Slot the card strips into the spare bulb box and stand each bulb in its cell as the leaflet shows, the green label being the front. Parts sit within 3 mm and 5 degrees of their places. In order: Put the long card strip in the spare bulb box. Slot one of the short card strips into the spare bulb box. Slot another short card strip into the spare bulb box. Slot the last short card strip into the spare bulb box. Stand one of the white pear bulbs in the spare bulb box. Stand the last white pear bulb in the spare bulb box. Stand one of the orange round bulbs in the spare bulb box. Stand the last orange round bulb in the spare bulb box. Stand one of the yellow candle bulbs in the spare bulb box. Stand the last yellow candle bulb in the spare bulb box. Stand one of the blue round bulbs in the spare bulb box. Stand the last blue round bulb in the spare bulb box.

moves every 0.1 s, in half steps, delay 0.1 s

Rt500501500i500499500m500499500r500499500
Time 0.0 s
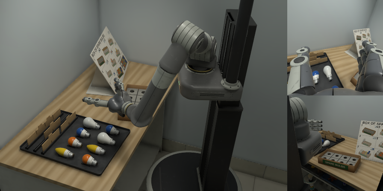C534 R462726595432507573573497568152t500408676i530590678m500590678r470590678e550632550

R497500501493500503500t500509500i500491500m500491500r500491500
R492502502484498506500t500512500i500488500m500488500r500488500
R486504503469496516500t500511499i500489499m500489499r500489499
R478506505452494524500t500508499i500490499m500490499r500490499
R474508507442494527500t500507500i500489500m500489500r500489500
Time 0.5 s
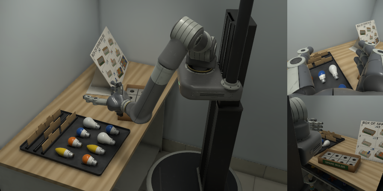C534 R458728596429516569570522568132t500421676i530576678m500576678r470576678e548627555

R470508507434494529500t500507500i500488500m500488500r500488500
R467508507431498527500t500507500i500488500m500488500r500488500
R467508507428502523500t500507500i500488500m500488500r500488500
R467506507427506522500t500508499i500488500m500488500r500488500
R465504506426510519500t500508499i500488500m500488500r500488500
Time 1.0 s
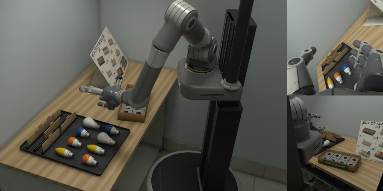C534 R449730597422536551557575533104t500430676i530558678m500558678r470558678e542615568

R464504508428512516500t500509499i500488500m500488500r500488500
R464506508429516511500t500510500i500488500m500488500r500488500
R461506508428522509500t500511500i500488500m500488500r500488500
R460504507429524507500t500511500i500488500m500488500r500488500
R460506507430528505500t500511500i500488500m500488500r500488500
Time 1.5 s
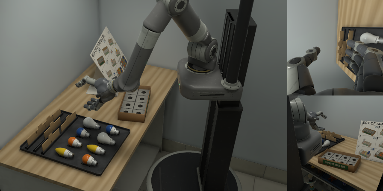C534 R439733599424556533546582466073t500444676i530540678m500540678r470540678e534605587

R461506508431532504500t500512500i500488500m500488500r500488500
R460506507433534500500t500512500i500488500m500488500r500488500
R458508506435538498500t500512500i500488500m500488500r500488500
R457508508436542497500t500512500i500488500m500488500r500488500
R457510508439544494500t500512500i500495500m500495500r500495500
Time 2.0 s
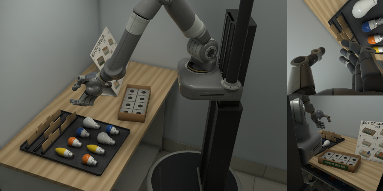C534 R427735600433572519521542412040t500460676i530523678m500523678r470523678e526603603

R460510507443546492500t500512500i500495500m500495500r500495500
R461512506449546491500t500512500
R463512505455544493500t500512500
R468512506459542493500t500501500
R469512504465540492500t500506498i500495499m500495499r500495499
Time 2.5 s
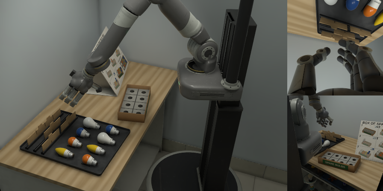C534 R417739602444582509479496402020t500475676i530518678m500518678r470518678e517606613

R469514504465542492500t500505500i500499500m500499500r500499500
R466518505463548491500t500508498i500497499m500497499r500497499
R471516505469544489500t500501501i500502500m500502500r500502500
R481510504478532493500t500502500i500500499m500500499r500500499
R490504501488518497500t500500501i500502501m500502501r500502501
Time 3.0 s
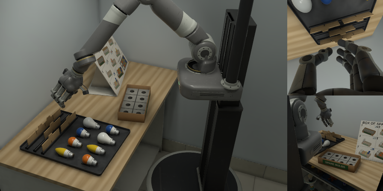C534 R409743603454589505442474423014t500479675i530516677m500516677r470516677e508613625

R497502498494506498500
hold
R501500503
hold
hold
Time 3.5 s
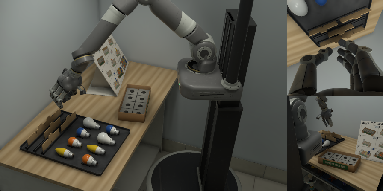C534 R409743603455589504439472426014t500480676i530518678m500518678r470518678e508614626

R499500502
R500500504
B500500501
B500500502
R500500500 B500500503
R500500504 B500500503
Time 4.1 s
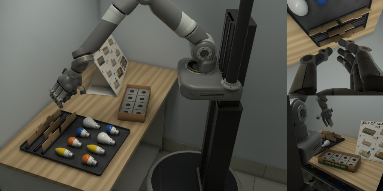C534 R409743603455589503440472425014t500480676i530518678m500518678r470518678e508614626

R498500506500502500500 B500500504
R500500507 B500500505
R500500507 B500500506
R497500512500502500500 B500500506
R498500515 B500500506
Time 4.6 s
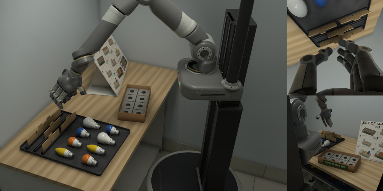C534 R409743601455589503440472425014t500480676i530518678m500518678r470518678e508614625

R498500515500502500500 B500500507
R498498515 B500500508
R498498518500504500500 B500500509
R499500521 B500500509
R498500522500504500500 B500500510
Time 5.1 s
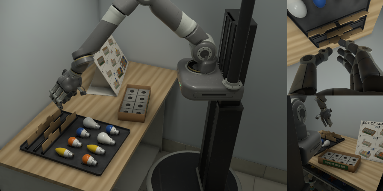C534 R409743600455589503440472425014t500480676i530518678m500518678r470518678e508614624

R497500524 B500500510
R497500524502504501500 B500500511
R495500526500504500500 B500500512
R495500526500504500500 B500500513
R494500532500506500500 B500500513
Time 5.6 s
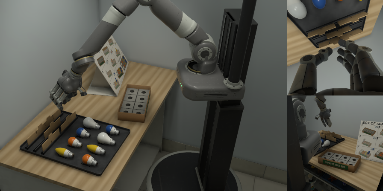C534 R410743599454589502441472424014t500480676i530518678m500518678r470518678e508614623

R495500530500506500500 B500500513
R494500532500504500500 B500500514
R495500535500504500500 B500500515
R495498535500506500500 B500500515
R495498535500506500500 B500500515
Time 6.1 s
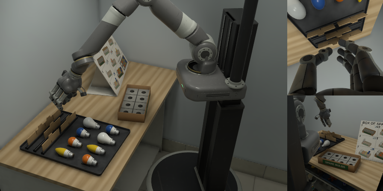C534 R410743598454589502441472424014t500480676i530518678m500518678r470518678e508614622

R494500539500506500500e499500521 B500500516
R493500541500506500500e499500521 B500500517
R493500541500506500500e499500516 B500500518
R494500539500506500500e499500516 B500500518
R494500543500508500500e499500516 B500500518
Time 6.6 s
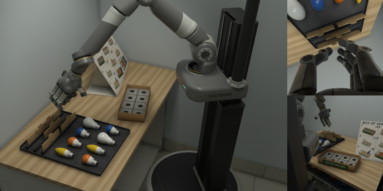C534 R410743597454589502442472424014t500480676i530518678m500518678r470518678e508614621

R491500547500508500500e498500518 B500500519
R493500545502506501500e500500519 B500500519
R493500545502506501500e500500519 B500500519
R493498548500508500500e500500519 B500500520
R492498550500508500500 B500500521
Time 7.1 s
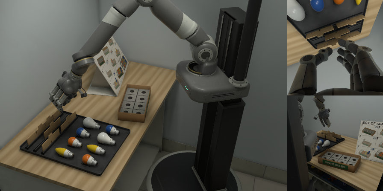C534 R410743596454589502442472423014t500480676i530518678m500518678r470518678e509614620

R492500550500508500500 B500500521
R491500551500508500500 B500500521
R490500553500508500500 B500500522
R492500554500508500500 B500500522
R492500554500510500500 B500500522
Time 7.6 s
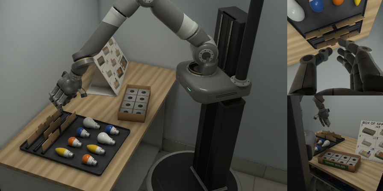C534 R410743595454589501443472423014t500480676i530518678m500518678r470518678e509614619

R491500556500510500500 B500500522
R491500556500508500500 B500500523
R491500556500508500500 B500500523
R491500556500510500500 B500500523
R489500557500510500500 B500500524
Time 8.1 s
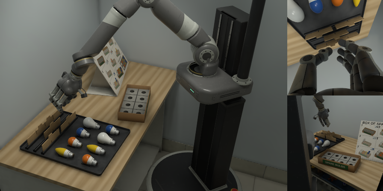C534 R410743595454589501443472423014t500480676i530518678m500518678r470518678e510614617

R490500560500508500500 B500500524
R491500558500508500500 B500500524
R490500560500510500500 B500500524
R488500559502510501500 B500500524
R488500559502510501500 B500500524
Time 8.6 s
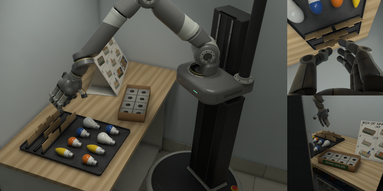C534 R410743594454589501443472423014t500480676i530518678m500518678r470518678e510614616

R490498560500510500500 B500500524
R489498562500510500500 B500500525
R489500562500510500500 B500500525
R488500559500510500500 B500500525
R489500562500510500500 B500500525
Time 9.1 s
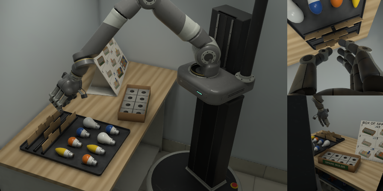C534 R411743594454589501443472423014t500480676i530518678m500518678r470518678e511614614

R489500562500510500500 B500500525
R488500563500510500500 B500500524
R488498563500510500500 B500500524
R489500562500510500500 B500500525
R490500560500508500500e495502530 B500500525
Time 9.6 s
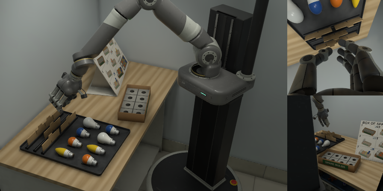C534 R410743594454589501443472423014t500480676i530518678m500518678r470518678e511614614

R490500560500508500500e497502531 B500500525
R489500562500510500500e497502527 B500500524
R489500562500510500500e495502526 B500500524
R489500562502510501500e497502524 B500500524
R490500560502510501500e497502524 B500500524
